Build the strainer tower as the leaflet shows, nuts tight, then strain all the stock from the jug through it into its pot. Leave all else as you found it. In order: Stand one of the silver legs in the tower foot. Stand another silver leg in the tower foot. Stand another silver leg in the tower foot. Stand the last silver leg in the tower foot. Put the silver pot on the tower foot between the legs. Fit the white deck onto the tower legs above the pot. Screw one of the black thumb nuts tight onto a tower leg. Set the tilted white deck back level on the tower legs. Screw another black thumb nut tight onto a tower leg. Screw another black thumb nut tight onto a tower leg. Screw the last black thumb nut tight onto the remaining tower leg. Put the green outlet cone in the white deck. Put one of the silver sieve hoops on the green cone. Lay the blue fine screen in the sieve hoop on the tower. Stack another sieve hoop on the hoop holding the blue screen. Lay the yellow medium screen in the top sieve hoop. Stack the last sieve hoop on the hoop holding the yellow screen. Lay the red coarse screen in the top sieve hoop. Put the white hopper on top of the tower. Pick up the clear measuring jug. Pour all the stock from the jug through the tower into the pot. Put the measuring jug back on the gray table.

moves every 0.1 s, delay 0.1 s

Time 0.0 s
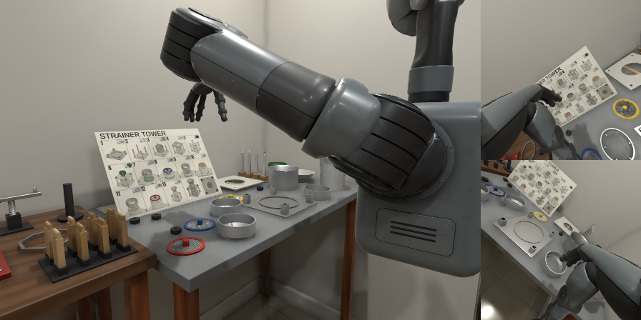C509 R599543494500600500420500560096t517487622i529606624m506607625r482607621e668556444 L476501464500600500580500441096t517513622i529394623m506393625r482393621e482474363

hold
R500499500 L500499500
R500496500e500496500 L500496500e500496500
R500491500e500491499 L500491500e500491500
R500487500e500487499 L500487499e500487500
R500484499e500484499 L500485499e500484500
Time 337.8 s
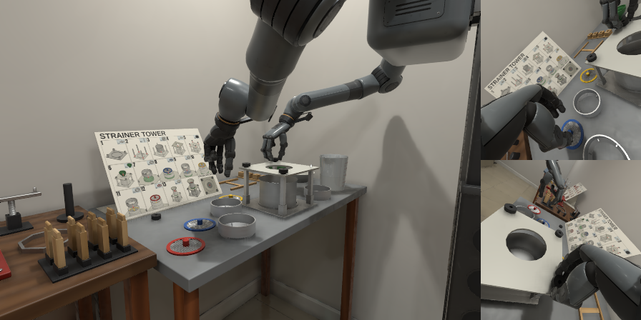C509 R532538517500600500408500460024t518526624i525567625m506567625r486543556e639464527 L486536445500600500554500416038t517481624i526426624m506426624r487460566e516465338

R500500502500472500500t500498500i500502500m500502500
R500500501500462500500t500495500i500505500m500506500r500499502
R500500500499456500500i500504500r500498506
R500498499499453500500t499497500i500503500r500498508
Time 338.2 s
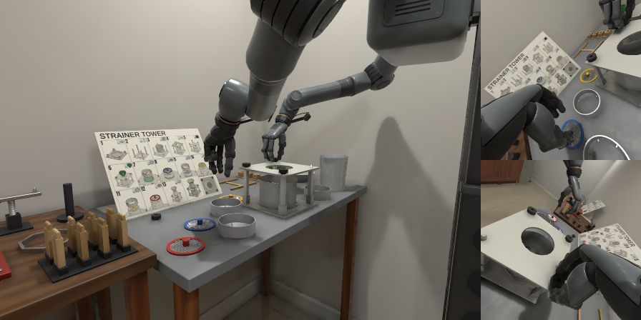C509 R532538518500600501428501431030t518524624i526571625m506570625r486542557e631461530 L486536445500600500554500416038t517481624i526426624m506426624r487460566e516465338

R500498499499453499500
R500499499499453499500i500499500r500500504
R499499499499453499500r500500503
R499499499499453499500
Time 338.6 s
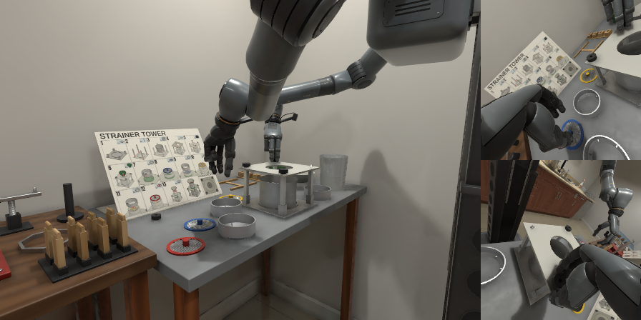C509 R532538518499600501490501401036t517521624i526574625m506573625r487540565e613460529 L486536445500600500554500416038t517481624i526426624m506426624r487460566e516465338

R500499499499454499500
R500499500500454500500
R500499500500455500500
R501499500500458499500e476492491
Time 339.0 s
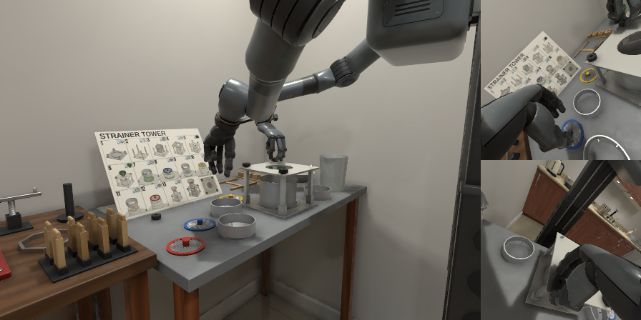C509 R532538518498600500556501417036t517521624i526572625m506573625r487540567e596458524 L486536445500600500554500416038t517481624i526426624m506426624r487460566e516465338

R500499500500464499500
R500499501501480499500
R500500500501493500500
R501500500500499500500
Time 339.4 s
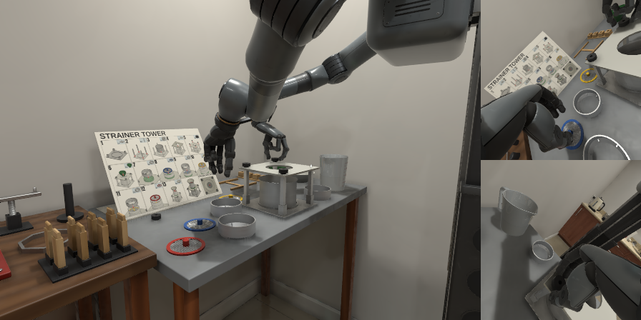C509 R532538518500600500589500455036t517521624i526572625m506573625r487540567e589456521 L486536445500600500554500416038t517481624i526426624m506426624r487460566e516465338

hold
Rt500503500i500496500m500496500
R499501499t500505500i499494500m500494500
R499501498500501499500t500505500i499494500m500494500
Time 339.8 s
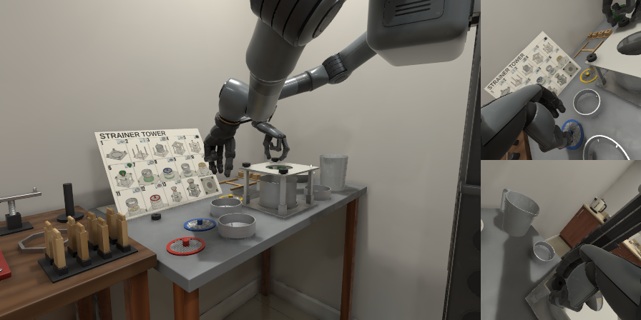C509 R532538518500600500589500455034t517521624i526572625m506573625r487540567e589456521 L486536445500600500554500416038t517481624i526426624m506426624r487460566e516465338

R499501499500502499500t500505500i500495500m500494500
R500500500500505500500t500502500i500499500m500499500
R500500500500518501500t501506499i500496499m500496498r500500499
R500501500501532500500t501513497i499493498m500493497r500500497
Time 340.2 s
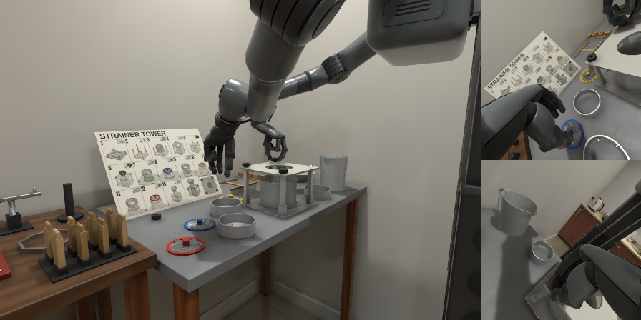C509 R532538518500600500587499451025t517526624i525566625m506567626r487540567e589456520 L486536445500600500554500416038t517481624i526426624m506426624r487460566e516465338

R501501501501542500500t502517495i499491497m500491496
R501501501500547501500r500500497
R500501501500549501500t503517495i499490497m500490497r500500497
R500501501500550500500r500500497
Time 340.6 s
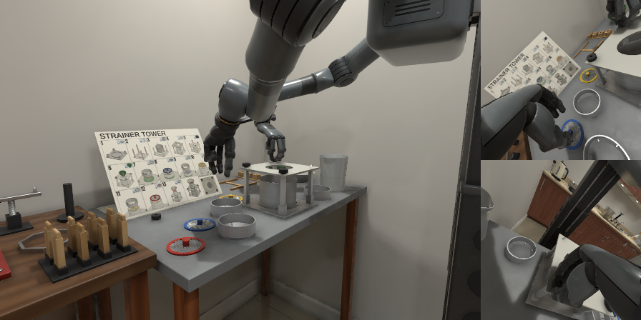C509 R532538518500600500546500411021t516528623i525565624m506567624r487540564e598459524 L486536445500600500554500416038t517481624i526426624m506426624r487460566e516465338

R500501502501551500500r500500497
R500501502501551500500r500500497
R501501502501550501500
R501501503501550501500t502516495r500501498
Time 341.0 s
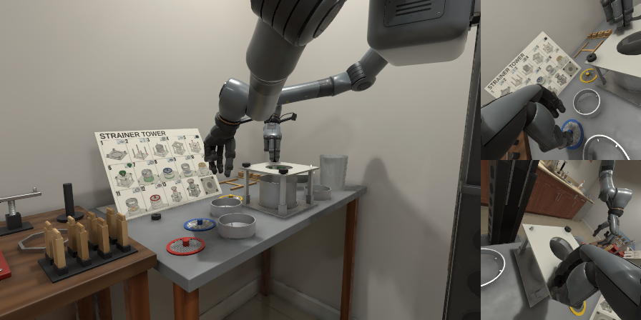C509 R532538517501600500472500404021t517528623i525565625m506566625r487540560e618462528 L486536445500600500554500416038t517481624i526426624m506426624r487460566e516465338

R501501503501545501500
R501501503501538501500
R500501503501523501500r500501499
hold
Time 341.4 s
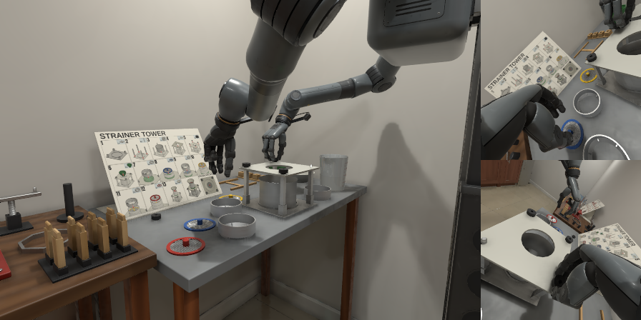C509 R532538517500600499418500442021t517528623i525566625m506566625r487541558e635464527 L486536445500600500554500416038t517481624i526426624m506426624r487460566e516465338

hold
R500501503
Rt500512497i499492498m500493498
R500501503502500500500t500504499i500497499m500498499
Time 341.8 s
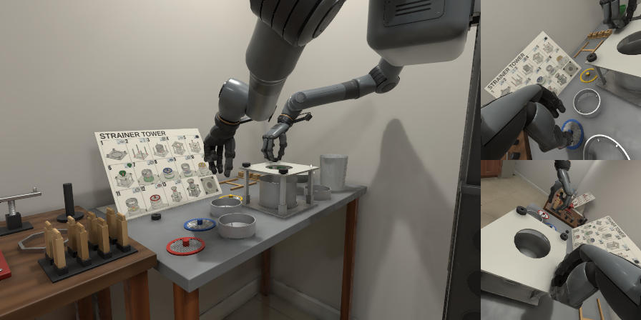C509 R532538517500600499415499448021t517528623i525566625m506566625r487542557e637464527 L486536445500600500554500416038t517481624i526426624m506426624r487460566e516465338

R500500504502501500500t500499500i500501500m500501500
R499500504t500499500i500501500m500501500
R499500505501498500500t500498500i500501500m500501500
R499501503501486499500t500497500i500501500m500502500
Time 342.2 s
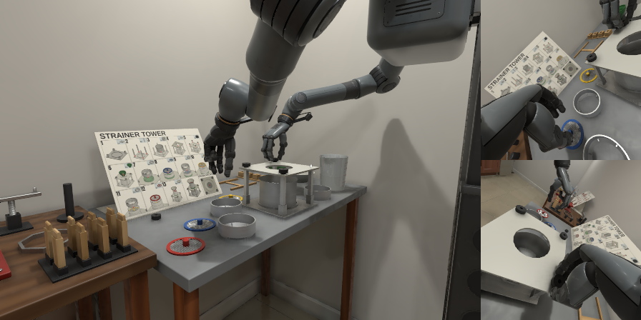C509 R532538517500600500414500449025t518527623i525568625m506568625r487542557e637464527 L486536445500600500554500416038t517481624i526426624m506426624r487460566e516465338

R500501502501472499500t500495500i500504500m500505500r500499502
R500500501500461500500r500499505
R500500500499455500500t499497500i500503499r500499505
R499499499499453500500r500499506
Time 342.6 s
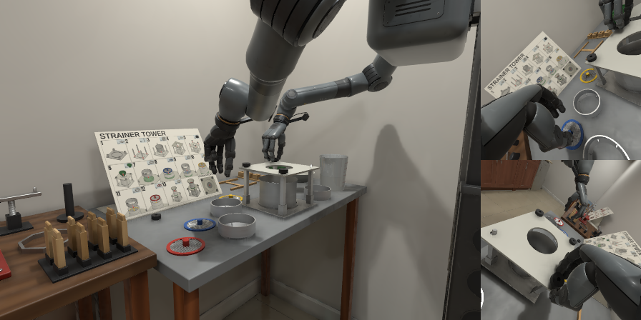C509 R532538518500600501437501422033t518523623i526573625m506572625r487541559e629462529 L486536445500600500554500416038t517481624i526426624m506426624r487460566e516465339

R500499499499452500500i500500499r500499505
R500498499500452500500i500499500
R500499499500453499500t500499500
R500499500500453499500r500500501
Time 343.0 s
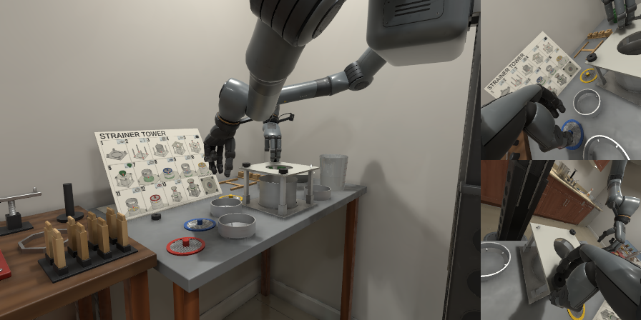C509 R532538518498600501502501400035t517522623i526574624m506573625r487540566e611461527 L486536445500600500554500416038t517481624i526426624m506426624r487460566e516465338

R500499500500453499500
R500499500500457499500
R500499500500465499500
R500499500500479500500
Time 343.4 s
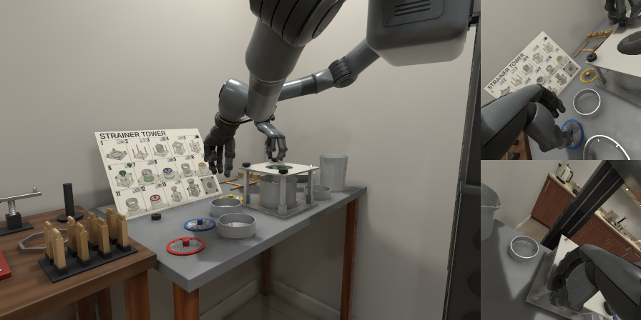C509 R532538519499600500564501423036t517521623i526573624m506573625r487540567e595459522 L486536445500600500554500416038t517481624i526426624m506426624r487460566e516465338

hold
hold
Rt500502500i500498500m500496499
R500501498501500499500t500504500i500496500m500494499
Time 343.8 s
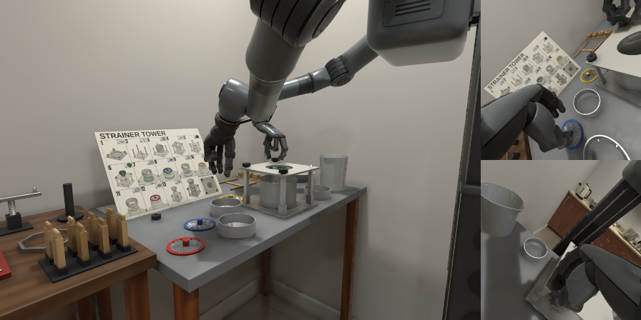C509 R532538519499600499577501436036t517521623i526573624m506573625r487540567e592459521 L486536445500600500554500416038t517481624i526426624m506426624r487460566e516465338

R500502497501501498500
R500501497t500504500i500496500m500501500
R500500499500505500500t500503500i500496500
R501501501500519500500t500503500i500496500
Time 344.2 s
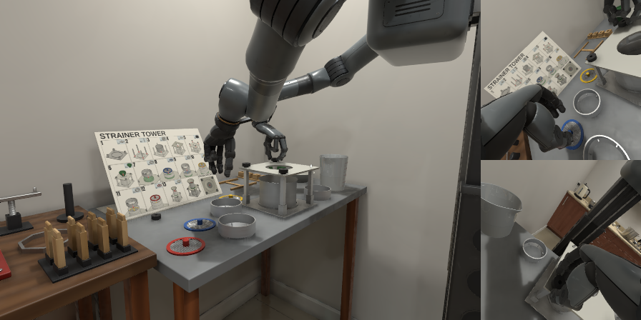C509 R532538518500600500576500435027t517525623i526569624m506568624r487540567e591459520 L486536445500600500554500416038t517481624i526426624m506426624r487460566e516465338

R501501501500533500500t500499500i500501500m500499500
R501501500501543500500t501505499i500498499m500496499r500500499
R501501501501548500500t501511497i500495499m500493498r500500497
R501500501500551501500t502517495i499492498m500492497
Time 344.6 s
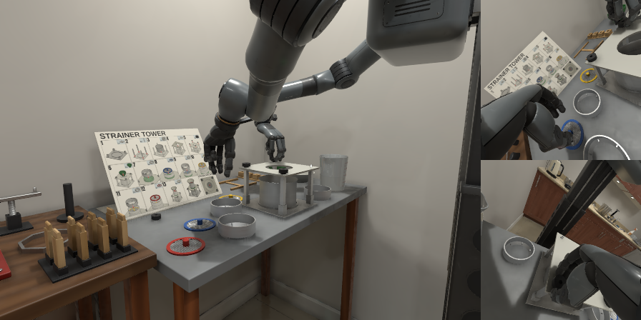C509 R532539518501600501532501405025t517527623i525567624m506569624r487540566e604462524 L486536445500600500554500416038t517481624i526426624m506426624r487460566e516465338

R500500501501551501500t502515496r500500497
R500500501501550501500i499492498m500491497r500500497
R500501501501550501500i499491498r500500497
R500501502501552500500r500500497
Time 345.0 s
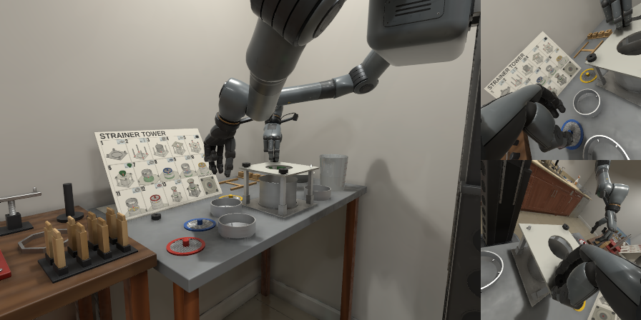C509 R532539517501600500467501406022t517529623i525567624m506568624r487540563e620465527 L486536445500600500554500416038t517481624i526426624m506426624r487460566e516465338

R500501503502551500500r500500497
R500502502502551501500
R501502502502551501500m500492498r500501498
R501502502501550501500
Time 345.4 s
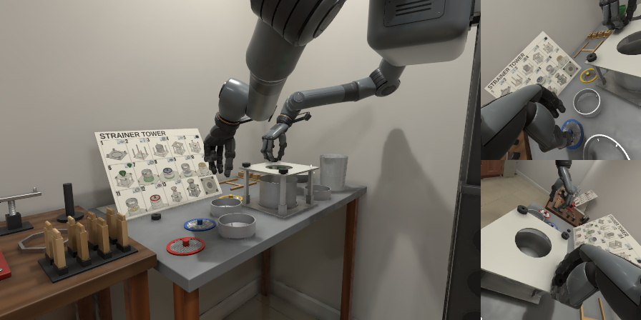C509 R532538517502600499410501456022t518529623i525567624m506567624r487540559e638468524 L486536445500600500554500416038t517481624i526426624m506426624r487460566e516465338

R500502501501551501500
R501502501502551500500t499514496r500501499
R501503501503552499500
R501502501502546499500
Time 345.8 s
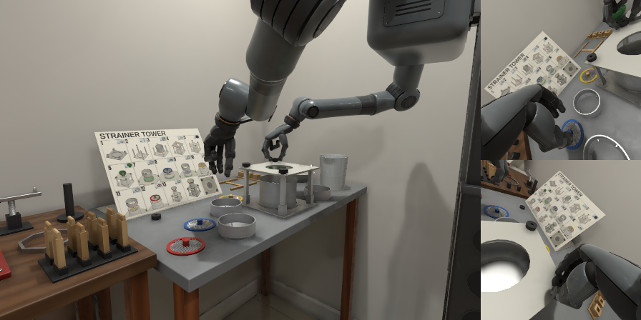C509 R532538517500600497405501530022t518529623i525567624m506567624r487541558e645484505 L486536445500600500554500416038t517481624i526426624m506426624r487460566e516465338

R500500501500495500500r500501499
hold
hold
hold
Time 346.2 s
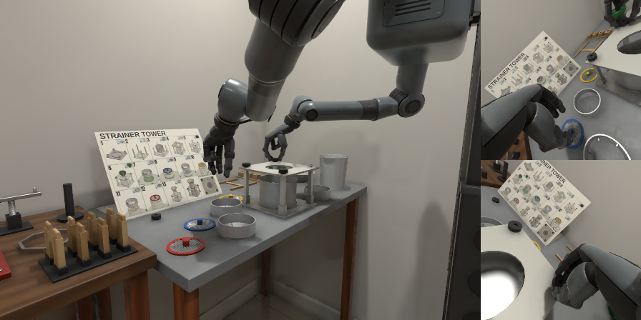C509 R532538517500600498411501545022t516529623i525566624m506567624r486543557e644487499 L486536445500600500554500416038t517481624i526426624m506426624r487460566e516465338

hold
R500501501501500499500t500513497i500493498m500494498e499498503
R500501502502501499500t500505499i500497499m500497499e499499503
R500501502502501499500t500499500i500501500m500501500
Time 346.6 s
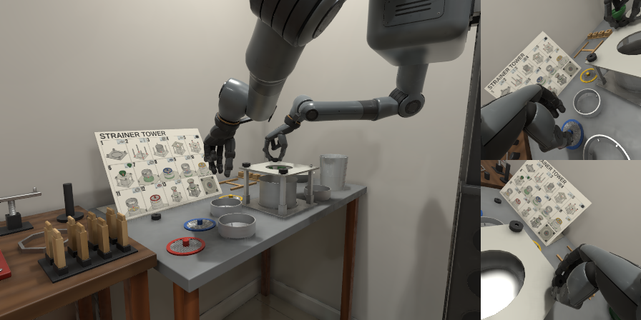C509 R532538517500600498411501545022t517528623i525566624m506567624r486543556e644487500 L486536445500600500554500416038t517481624i526426624m506426624r487460566e516465338

R501500502502499499500
R500500502502489499500t500499500i500502500m500502500
R499500501501477500500t500499500i500502500m500503500
R499500501499469500500t500497500i500504500m500504500
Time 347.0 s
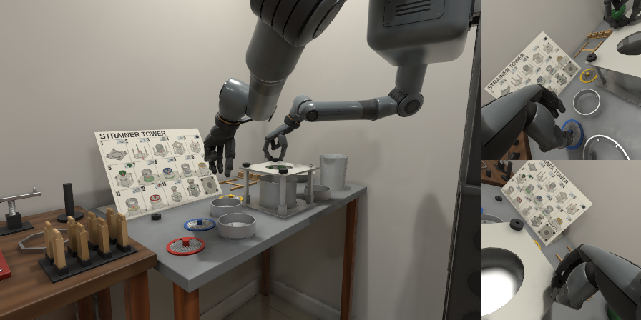C509 R532538517501600501408500540026t517526623i525568624m506568624r486543556e644486502 L486536445500600500554500416038t517481624i526426624m506426624r487460566e516465338

R499500501499465500500t500497500
R499499501499467500500t500497499
R500499500499472500500t500498500r500499502
R500499499500483500500r500499505
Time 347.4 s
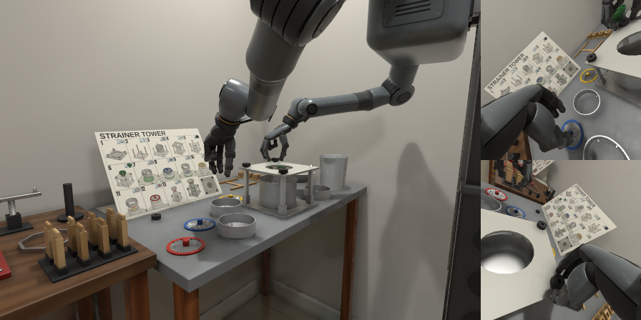C509 R532538518501600501400501494032t517523623i526572624m506572624r486543556e644475517 L486536445500600500554500416038t517481624i526426624m506426624r487460566e516465338

R500499499500494500500i500501500m500501500r500499505
Rt500499500r500499505
Rr500499505
Rt500502500i500498500m500498500r500499505
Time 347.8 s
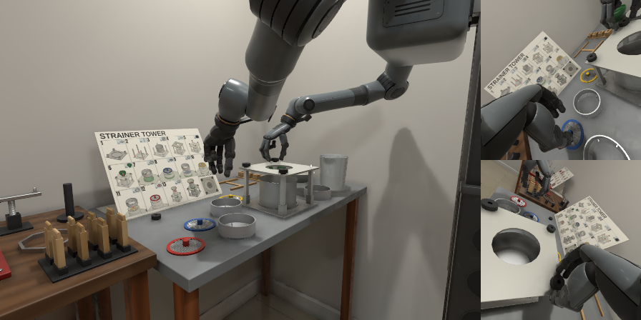C509 R532538517500600501402501479035t517522623i526572624m506573624r487541562e642471521 L486536445500600500554500416038t517481624i526426624m506426624r487460566e516465338

R499501499499500500500t500504500i500496500m500496500
R499501497i500496500m500496500
R500501497499500501500t500503500i500496500m500496500
Rt500498500i500496500m500496500
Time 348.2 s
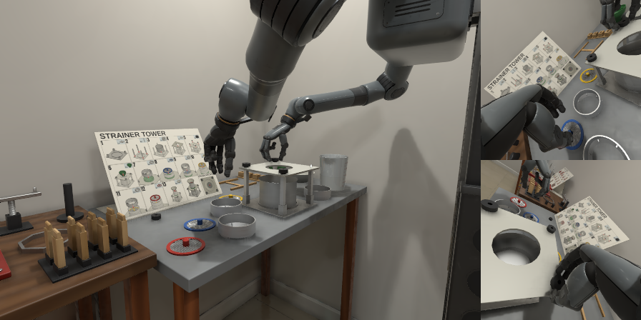C509 R531538517500600500402500479029t517524623i526569624m506569624r487540567e642471521 L486536445500600500554500416038t517481624i526426624m506426624r487460566e516465338

Ri500496500m500496500
Ri500496500m500495500
Ri500501500m500495500
Rt500508499i500497499m500497499
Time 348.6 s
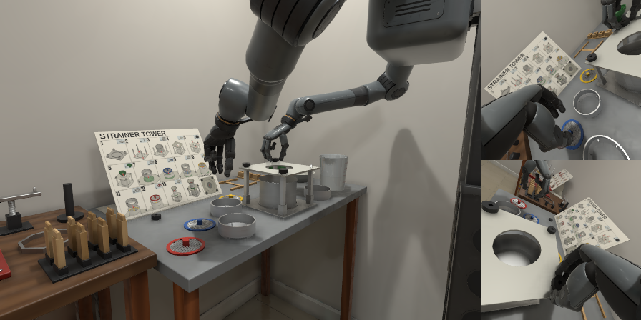C509 R531538517499600499402499479026t517522623i525565625m506564625r487540567e642471521 L486536445500600500554500416038t517481624i526426624m506426624r487460566e516465338

Rt502523494i499490497m500492496r500500497
Rt502526493i499488497m500490495
Rt502519494i499491497m500492496r500500497
Rt502523493i499489497m500490496r500500497
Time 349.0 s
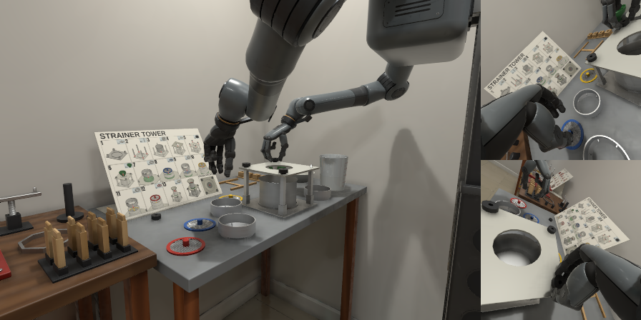C509 R532539517499600499402499479021t517526623i525564624m506564624r487540564e642471521 L486536445500600500554500416038t517481624i526426624m506426624r487460566e516465338

Rt503526491i499487496m500488495r500500497
Rr500500497
Rt503529490i499484495m500486494r500500497
hold
R500499500500501500500r500501497
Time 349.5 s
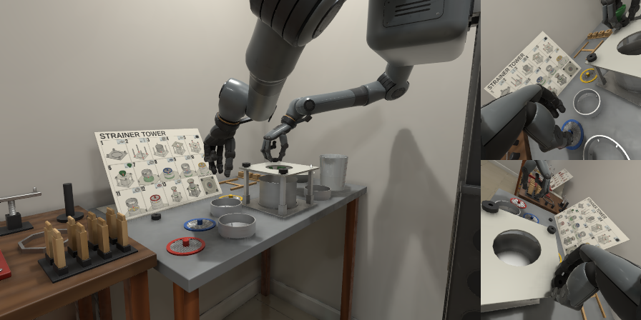C509 R532539517499600499402499479021t516527623i525564624m506564624r487540560e643471521 L486536445500600500554500416038t517481624i526426624m506426624r487460566e516465338

R500500500500507500500
R500500499500513500500
R501500499501516500500r500501499
R501500499501517500500
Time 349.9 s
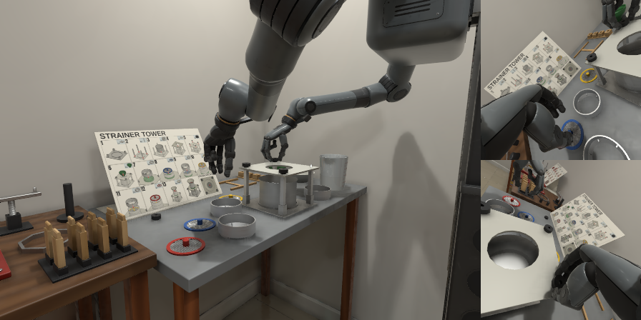C509 R531538517499600499401499489021t515527623i525564625m506564624r487541557e644473518 L486536445500600500554500416038t517481624i526426624m506426624r487460566e516465338

R500500499500518500500
R500500500500517500500
R501500500501517499500
R501501499501517499500t506529490m500485494r500501500
